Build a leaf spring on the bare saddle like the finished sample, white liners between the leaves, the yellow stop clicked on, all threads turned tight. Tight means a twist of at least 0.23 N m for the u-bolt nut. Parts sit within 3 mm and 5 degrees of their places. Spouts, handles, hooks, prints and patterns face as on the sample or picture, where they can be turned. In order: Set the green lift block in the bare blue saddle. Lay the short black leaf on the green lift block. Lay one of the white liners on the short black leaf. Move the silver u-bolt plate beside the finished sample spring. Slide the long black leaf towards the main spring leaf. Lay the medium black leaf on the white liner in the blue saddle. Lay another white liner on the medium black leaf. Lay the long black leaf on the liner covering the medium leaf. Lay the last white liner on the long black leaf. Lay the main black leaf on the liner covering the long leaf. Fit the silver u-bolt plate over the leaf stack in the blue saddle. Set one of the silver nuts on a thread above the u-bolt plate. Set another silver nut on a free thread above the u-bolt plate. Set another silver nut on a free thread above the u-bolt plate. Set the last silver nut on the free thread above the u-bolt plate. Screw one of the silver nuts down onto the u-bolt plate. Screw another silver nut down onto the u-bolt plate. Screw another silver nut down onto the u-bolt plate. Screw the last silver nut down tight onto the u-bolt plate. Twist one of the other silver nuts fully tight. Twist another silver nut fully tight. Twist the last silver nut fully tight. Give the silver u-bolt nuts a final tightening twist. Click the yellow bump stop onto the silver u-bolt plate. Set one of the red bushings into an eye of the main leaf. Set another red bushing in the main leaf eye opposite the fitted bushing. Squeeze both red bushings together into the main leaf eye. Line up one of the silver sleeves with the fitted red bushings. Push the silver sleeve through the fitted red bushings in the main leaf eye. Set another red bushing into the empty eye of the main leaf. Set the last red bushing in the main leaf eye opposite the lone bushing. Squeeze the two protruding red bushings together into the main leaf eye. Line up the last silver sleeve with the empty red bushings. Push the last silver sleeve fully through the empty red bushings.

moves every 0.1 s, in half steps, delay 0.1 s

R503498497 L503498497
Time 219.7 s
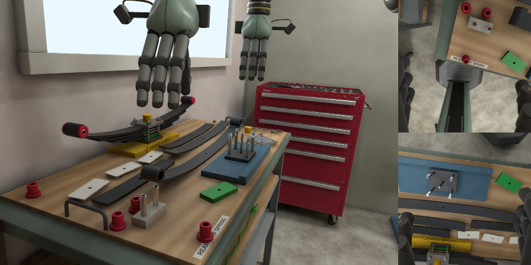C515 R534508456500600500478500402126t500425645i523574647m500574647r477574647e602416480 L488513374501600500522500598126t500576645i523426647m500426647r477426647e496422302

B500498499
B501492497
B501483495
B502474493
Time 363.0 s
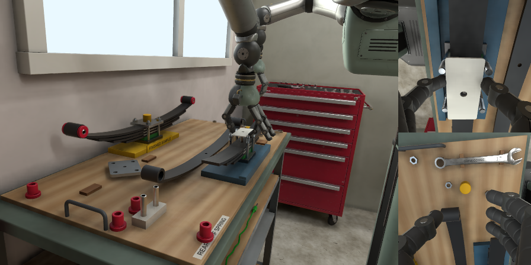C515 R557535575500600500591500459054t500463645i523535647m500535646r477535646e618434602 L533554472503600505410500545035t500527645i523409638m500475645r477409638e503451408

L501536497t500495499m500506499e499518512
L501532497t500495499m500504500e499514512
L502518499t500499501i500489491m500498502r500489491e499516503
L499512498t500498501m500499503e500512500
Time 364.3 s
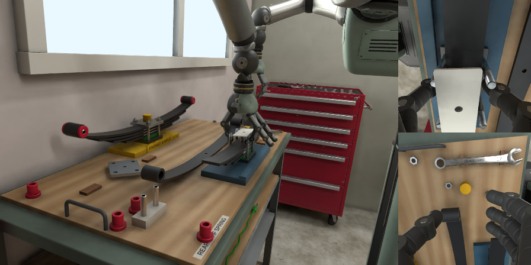C515 R556536576500600500591500459054t500463645i523535647m500535646r477535646e618435602 L532559473503600505410501544050t500537645i523400631m500469646r477397629e503454410

L507496501499500498500m500495500
L507494506497500499500m500505499
L506494508497498497500t500499500m500509499
L507492510497498497500m500506500
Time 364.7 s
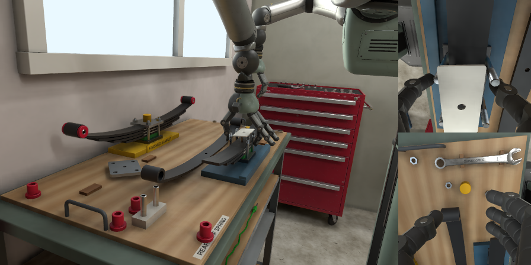C515 R557535575500600500591500459054t500463645i523535647m500535646r477535646e619434602 L534559473504600504410502545067t500541645i523400631m500456647r477398630e503453411

L509492509497498497500
L509490509496498495500
L507486506496496495500
L503482503493496494500
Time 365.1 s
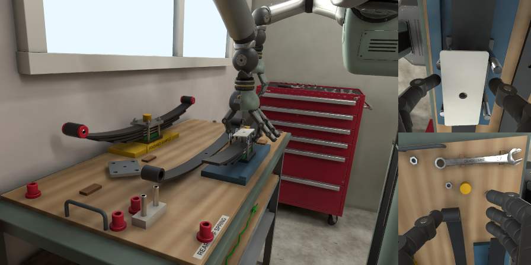C515 R557535575500600500591500459054t500463645i523535647m500535646r477535646e618434602 L535557476507600501410507542061t500540645i523400631m500462647r477398630e503452416

L503482501493496494500
L502486499496498495500
L501490497497500497500
hold
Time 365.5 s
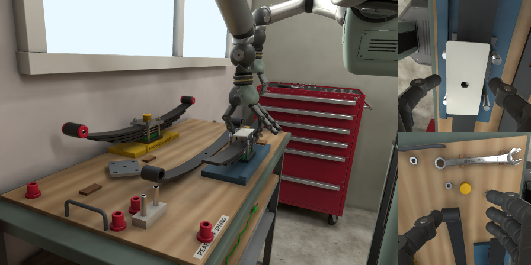C515 R557535575500600500591500459054t500463645i523535647m500535646r477535646e619434602 L536554476511599496409512540061t500540645i523400631m500462647r477398630e503450417

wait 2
Lt500497500i500498498m500504500
Lt500495500m500505500
Lm500505500
Lt500495500m500505500
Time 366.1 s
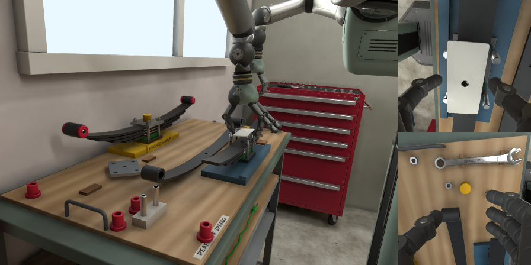C515 R557535575500600500591500459054t500463645i523535647m500535646r477535646e619434602 L536554476511599496409512540055t500538645i523400632m500466647r477398630e503450418

Lt500495500m500505500
Lt500495500m500505500
Lt500495500m500505500
Lt500495500m500505500
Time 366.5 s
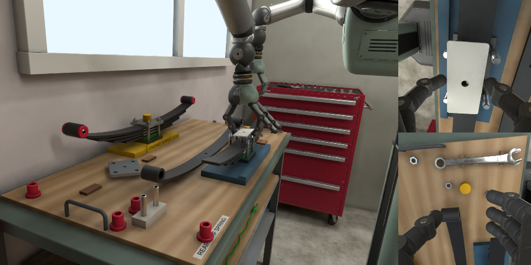C515 R557535575500600500591500459054t500463645i523535647m500535646r477535646e619434602 L536554476511599496409512540044t500533645i523400632m500471647r477398630e503450418

Lt500499500m500501500
Lt500497499i500498498m500506498r500501500
Lt500495499i500501501m500510497r500504503
Li500504503r500506505
Lt500494499i500505504r500504504
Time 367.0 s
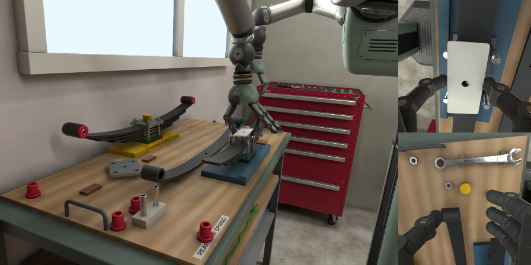C515 R557535575500600500591500459054t500463645i523535647m500535646r477535646e619434602 L536554476511599496409512540040t500531645i523402633m500473646r477404634e503450418

Li500505504m500507499r500502502
Lt500495499i500506504m500505499r500502501
Lt500495500i500503502m500504500r500503502
Li500502501m500504500r500503502
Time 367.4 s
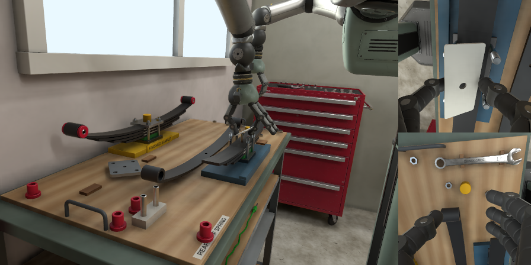C515 R557535575500600500591500459054t500463645i523535647m500535646r477535646e619434602 L536554476511599496409512540027t500526644i523409638m500481645r477408638e503450418

Lt500504501i500490492m500491502r500490492
Lt500505501r500490492
Li500490492r500491492
Lr500495496
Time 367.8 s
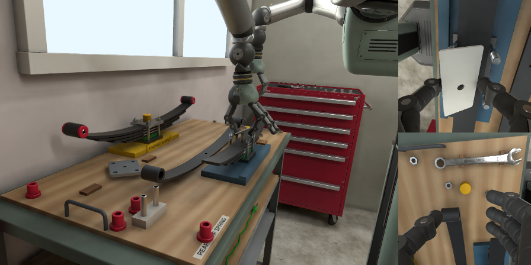C515 R557535575500600500591500459054t500463645i523535647m500535646r477535646e619434602 L536554476511599496409512540034t500527645i523401632m500475646r477401632e503450418

hold
hold
Lt500502500m500498500
hold
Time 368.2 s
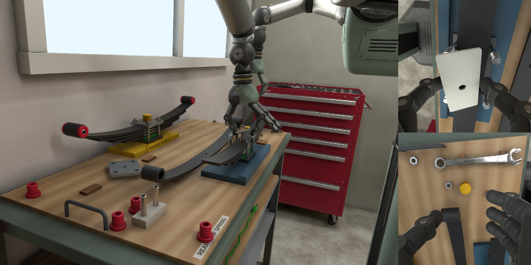C515 R557535575500600500591500459054t500463645i523535647m500535646r477535646e619434602 L536554476511599496409512540038t500528645i523398629m500473646r477397629e503450418

Lt500502500m500498500
hold
Lt500503500m500497500
hold
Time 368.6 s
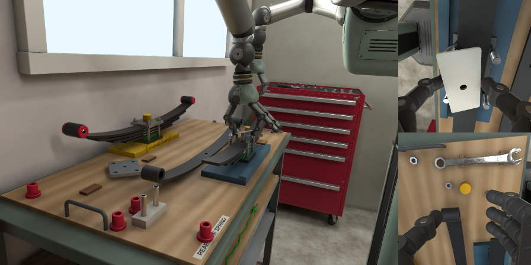C515 R557535575500600500591500459054t500463645i523535647m500535646r477535646e619434602 L536554476511599496409512540042t500530645i523398629m500471647r477398629e503450418

hold
hold
Lt500503500m500498500
hold
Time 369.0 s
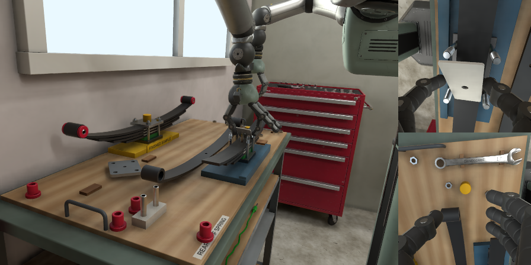C515 R557535575500600500591500459054t500463645i523535647m500535646r477535646e619434602 L536554476511599496409512540046t500532645i523398629m500469647r477398629e503450418

Lt500502500
hold
Lt500503500m500497500
hold
Lt500502500m500498500
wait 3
L502498499499498507500
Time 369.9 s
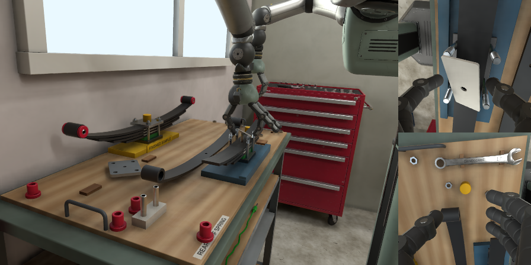C515 R557535575500600500591500459054t500463645i523535647m500535646r477535646e619434602 L536554476511599496409512540053t500536645i523398629m500465646r477398629e503450418

L503500501498498514500
L507500501494498520500
L508500503493496527500e515474577
L509500505492496532500e525458599
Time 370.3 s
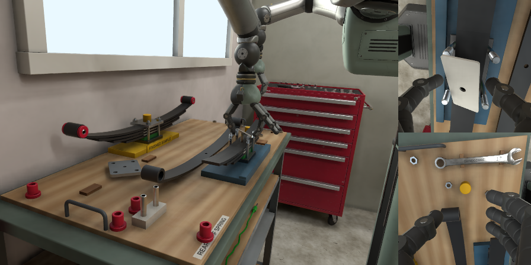C515 R557535575500600501591500459054t500463645i523535647m500535646r477535646e619435602 L536554477500600493408502538053t500536645i523398629m500465646r477398629e505447428

L508498503491496535500e537458611
L510500502491498535500e549464618
L510502502491498535500e561472621
L507500501492496532500e567474610
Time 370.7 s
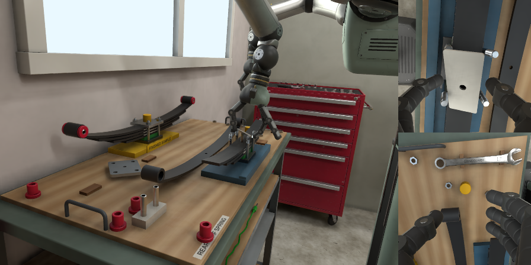C515 R557535576500600500591500459054t500463645i523535647m500535646r477535646e618434602 L537554478474596486409481537053t500536645i523398629m500465646r477398629e516439454

L505500502494496527500e564482589
L504500500495498518500e550488563
L502498499498500510500
L501498497500500504500e519496518
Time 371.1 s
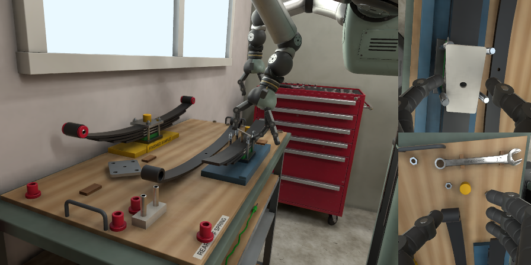C515 R557535576500600500591500459054t500463645i523535647m500535646r477535646e618434602 L538554478458589481413467536053t500536645i523398629m500465646r477398629e526436468

Le507498506
hold
hold
L503500497
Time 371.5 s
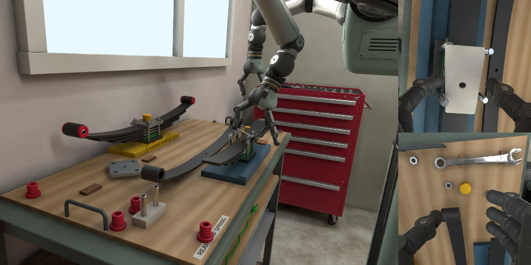C515 R557535575500600500591500459054t500463645i523535647m500535646r477535646e618434602 L538554478457588481413466536053t500536645i523398629m500465646r477398629e527436469

L503502497
L502502495498500501500
L502502495
hold
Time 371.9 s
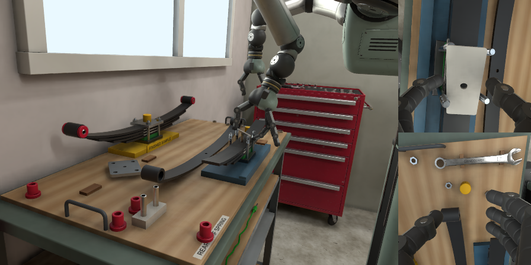C515 R557535575500600500591500459054t500463645i523535647m500535646r477535646e618434602 L538555478457588480413466536053t500536645i523398629m500465646r477398629e528436470

L503500497499498498500
Lt500498500m500502500
L501500497500500500500m500504500
Lt500494499i500504503m500509499r500503502
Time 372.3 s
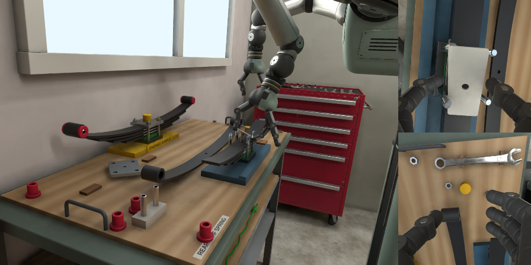C515 R557535575500600500591500459054t500463645i523535647m500535646r477535646e618434602 L538555478458588480413467536051t500535645i523398629m500467646r477398629e528436470

Lt500499500i500500499m500501500r500500499
Li500499499r500499499
hold
hold
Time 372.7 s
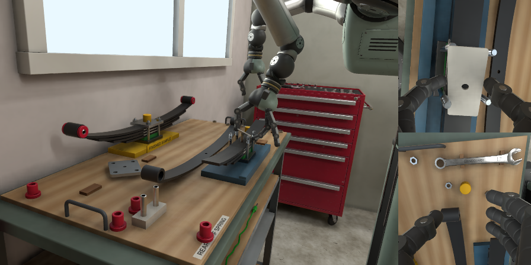C515 R557535575500600500591500459054t500463645i523535647m500535646r477535646e618434602 L538555478458588480413466536048t500534645i523397629m500468646r477397629e528437470

hold
L501498497
L501496497499500498500t500498500m500501500
Lt500497499i500501501m500504499r500501501
Lt500499500i500500501m500501500r500500499
Lt500498500m500504500r500501501
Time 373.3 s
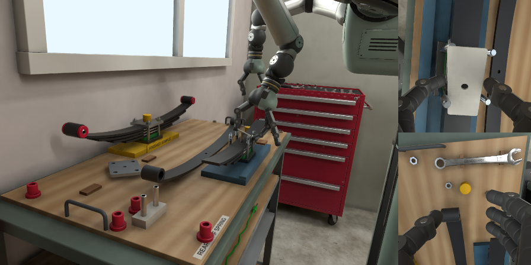C515 R557535575500600500591500459054t500463645i523535647m500535646r477535646e618434602 L538555478458589479413467536045t500532645i523398629m500470646r477398629e527436469

Lt500495499i500504504m500508499r500505504
Lt500498500i500501500m500502500r500499500
Lt500499500i500499499
Lt500496500i500500499m500505499r500501500
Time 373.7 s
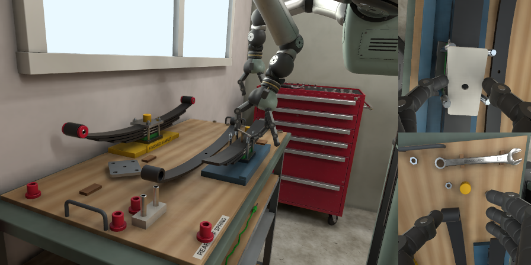C515 R557535575500600500591500459054t500463645i523535647m500535646r477535646e618434602 L538555478458588479413467536042t500531645i523400631m500472646r477399631e527436469

Lt500495499i500506505m500508498r500506505
Lt500494499i500506505
Li500506505m500508499r500506505
Li500507505r500506505
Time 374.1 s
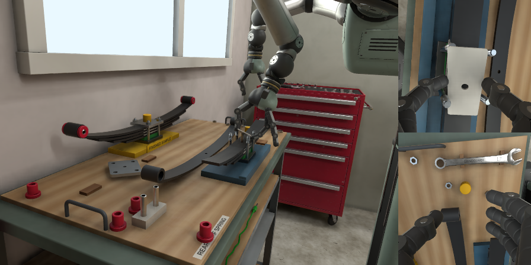C515 R557535575500600500591500459054t500463645i523535647m500535646r477535646e618434602 L538555478458589479413467536041t500531645i523404634m500472646r477403634e527436469

Li500507505r500507505
Li500507504m500508498
Li500506504r500502501
L499496498i500505503r500502501
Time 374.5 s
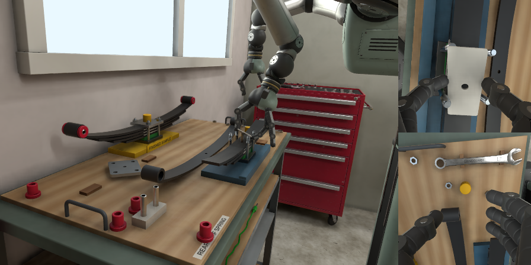C515 R557535575500600500591500459054t500463645i523535647m500535646r477535646e618434602 L538555478458588479413467536041t500531645i523412640m500473646r477411640e527436469

L497490499i500505503r500503502
L497484499502500499500
L498478496501500497500
L498480495503500492500
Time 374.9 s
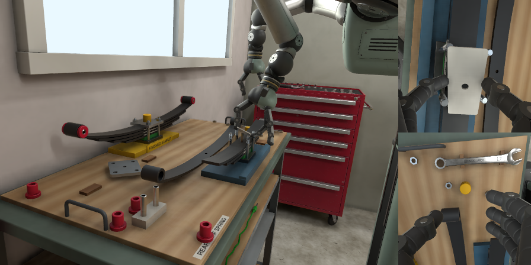C515 R557535576500600500591500459054t500463645i523535647m500535646r477535646e618434602 L538552478459589480412468536041t500531645i523417643m500473646r477413641e526433467

L495488494508504483500
L493494490511506475500
L492498486512506473500
L489500485513506470500
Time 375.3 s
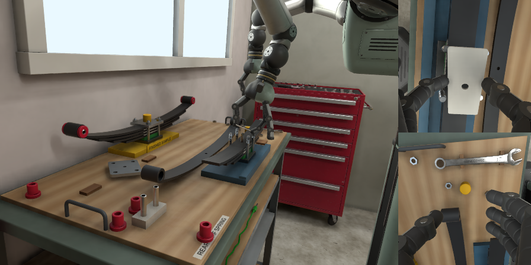C515 R557535576500600500591500459054t500463645i523535647m500535646r477535646e618434602 L537550477471595486410478537041t500531645i523417643m500473646r477414642e517430451

L492500486514506467500
L493500490513506470500
L493502490511506475500
L495500494509504481500
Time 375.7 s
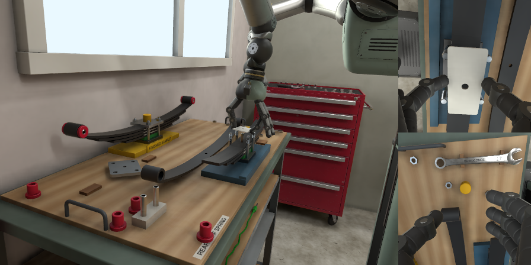C515 R557535575500600500591500459054t500463645i523535647m500535646r477535646e618434602 L535551475493600496409495540041t500531645i523417643m500473646r477414642e508432428

L498500495506502489500
L500500496504502494500
Le500496496
L501498497
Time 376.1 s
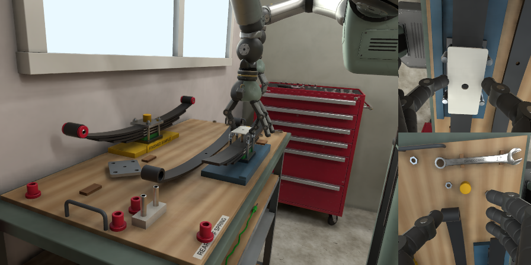C515 R557535575500600500591500459054t500463645i523535647m500535646r477535646e618434602 L534551474501600500409501542041t500531645i523417643m500473646r477414642e507432422

hold
hold
hold
L501500497
L502502499502500499500e496510491
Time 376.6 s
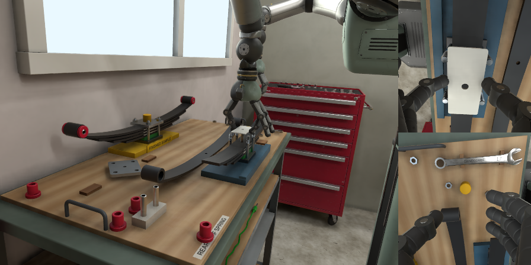C515 R557535575500600500591500459054t500463645i523535647m500535646r477535646e618434602 L534551474501600500409501542041t500531645i523417643m500473646r477414642e508432423

L502504499504500498500e493522484
L501506497e491524484
L501506497e491524491
L502508499
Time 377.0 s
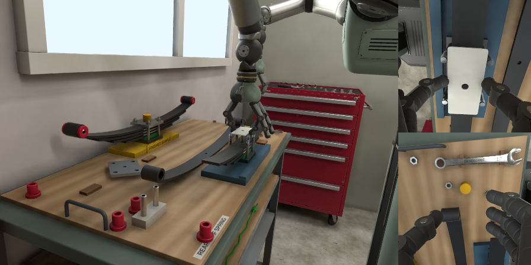C515 R557535575500600500591500459054t500463645i523535647m500535646r477535646e618434602 L534552475502600502409501542041t500531645i523417643m500473646r477414642e506436420

L502510499
L501508497
L501504497
hold
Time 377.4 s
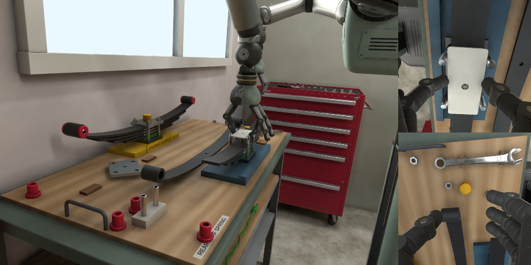C515 R557535575500600500591500459054t500463645i523535647m500535646r477535646e618434602 L534554475502600502409501542041t500531645i523417643m500473646r477414642e506438420

hold
L501508497
L501520497
L501526497
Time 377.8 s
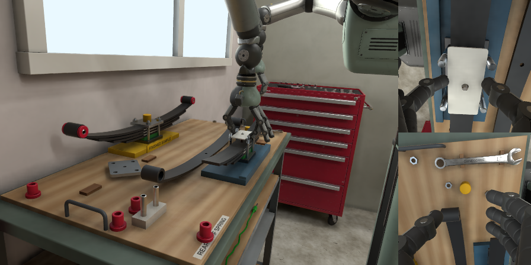C515 R557535575500600500591500459054t500463645i523535647m500535646r477535646e618434602 L534556475502600502409501542041t500531645i523417643m500473646r477414642e505440421

L501526497
L502520499
L502510499
L501502497
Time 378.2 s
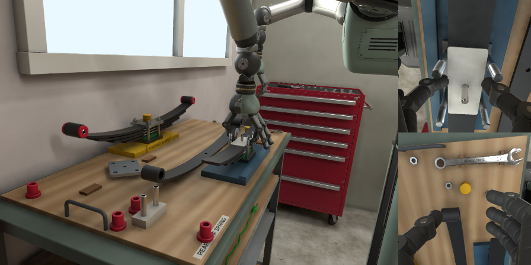C515 R557535575500600500591500459054t500463645i523535647m500535646r477535646e618434602 L534561475502600502409501542040t500531645i523417643m500473646r477414642e505443422

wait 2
Lt500496499m500505499
Lt500499500m500502500
Lt500501500m500499500
hold
Lt500501500m500499500
Lt500501500
Lt500504500m500497500
Lt500506500i500493496m500494500r500495496
Lt500504500i500487492r500490493
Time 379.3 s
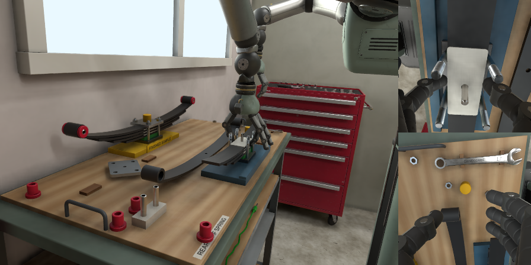C515 R557535575500600500591500459054t500463645i523535647m500535646r477535646e618434602 L534561475502600502409501542046t500534645i523417643m500470646r477414641e505443422

Li500487491r500489492
L501494497i500489492r500489492
L502470499i500492493r500492494
L502448499i500494495
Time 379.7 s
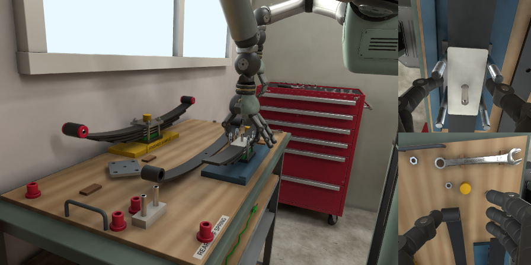C515 R557535575500600500591500459054t500463645i523535647m500535646r477535646e618434602 L534560475502600502409501542054t500536645i523403634m500465646r477401632e505442421

L502460499r500498498
Li500498498
Lr500498498
Li500499499r500497497
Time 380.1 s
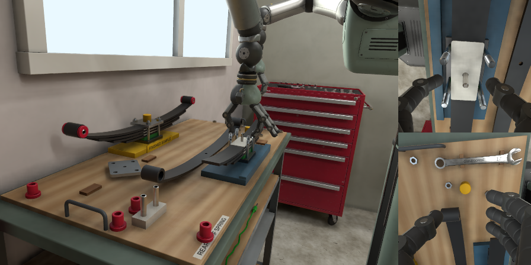C515 R557535575500600500591500459054t500463645i523535647m500535646r477535646e618434602 L534553475502600502409501542054t500536645i523398630m500465646r477400631e505438420

hold
hold
L503498497t500502501i500501501m500498501r500498498
Lt500512504i500508507m500489503r500505504
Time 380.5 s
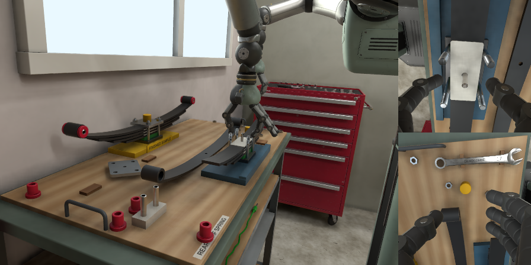C515 R557535575500600500591500459054t500463645i523535647m500535646r477535646e618434602 L534554475502600502409501542054t500536645i523397629m500465646r477400631e505438420

Lt500523504i500518513m500475503r500512509
Lt500532500i500524515m500471500r500518511
Lt500529497i500522511m500473497r500515508
Li500513506m500483497
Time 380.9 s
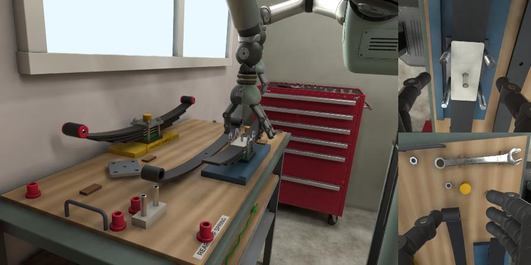C515 R557535575500600500591500459054t500463645i523535647m500535646r477535646e618434602 L534553475502600502409501542104t500561648i523417642m500439649r477417644e505438420

Lt500511497
hold
Lr500496497
R496502491t500501500i500499500 L498484496e505482496
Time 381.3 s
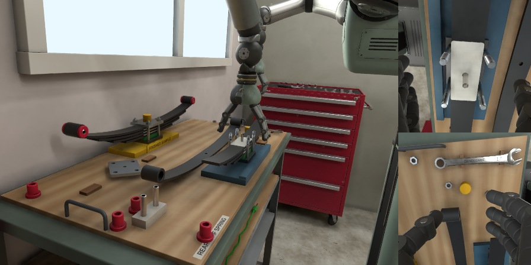C515 R557535575500600500591500459054t500463645i523535647m500535646r477535646e618434602 L534553475502600502409501542126t500575645i523425646m500426647r477426648e505438420

R487510477502500499500t500505500i500497500m500497500r500497500 L496456495r500495497
R476522462t500501500i500499500m500499500r500499500 L477452484498500501500t500496500i500504500m500503500r500503498
R465532446504500498500t500504500i500498500m500498500r500498500 L448478462496500502500t500492500i500508500m500507500r500507498
R454540433505500496500t500499500i500499500e401506461 L425504446495498502500t500490500i500510500m500509500r500510498
